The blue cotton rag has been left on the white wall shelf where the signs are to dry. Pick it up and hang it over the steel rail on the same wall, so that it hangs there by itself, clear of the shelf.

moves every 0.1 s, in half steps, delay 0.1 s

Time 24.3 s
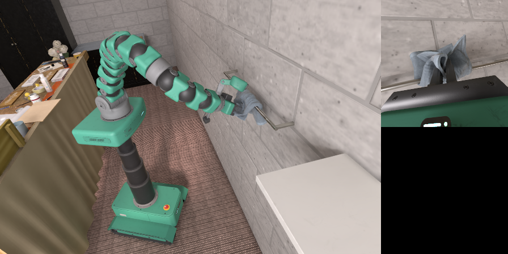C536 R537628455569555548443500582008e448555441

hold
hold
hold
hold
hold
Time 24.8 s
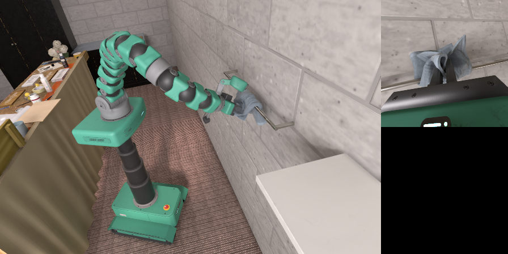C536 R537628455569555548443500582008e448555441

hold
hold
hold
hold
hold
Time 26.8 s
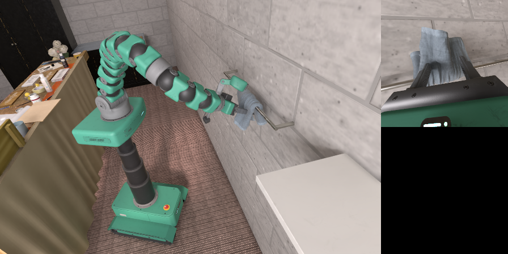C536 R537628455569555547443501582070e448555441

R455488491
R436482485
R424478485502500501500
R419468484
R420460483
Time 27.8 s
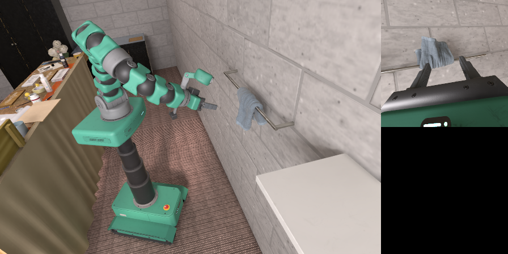C536 R505614448570554547444501583070e417541438

hold
hold
hold
hold
hold
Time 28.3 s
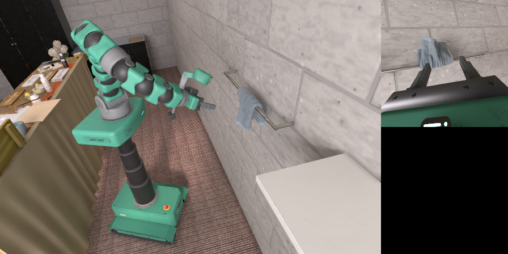C536 R504614448569555547443500582070e416541438

hold
hold
hold
hold
hold
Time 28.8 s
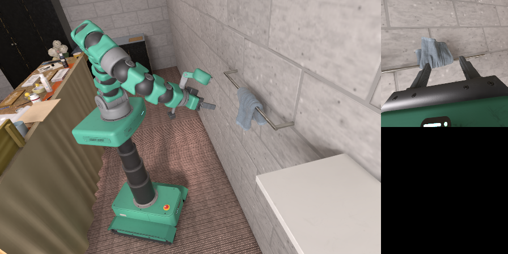C536 R504614448569555547443500582070e416541438

hold
hold
hold
hold
hold
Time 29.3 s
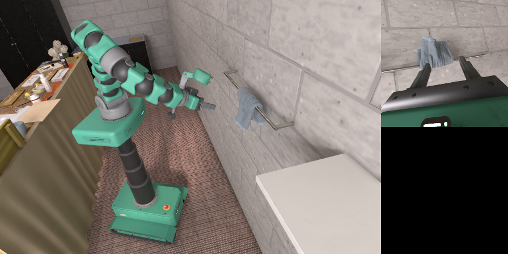C536 R504614448569555547443500582070e416541438

hold
hold
hold
hold
hold
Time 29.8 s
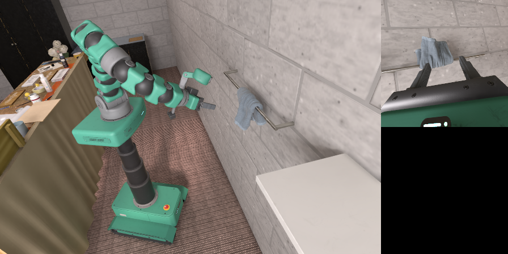C536 R504614448569555547443500582070e416541438

hold
hold
hold
hold
hold
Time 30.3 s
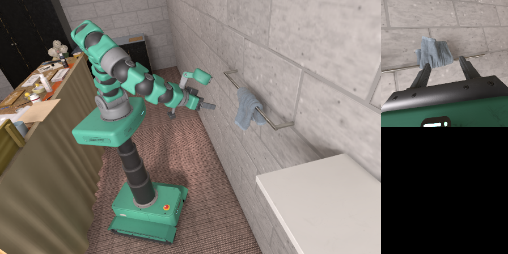C536 R504614448569555547443500582070e416541438

done
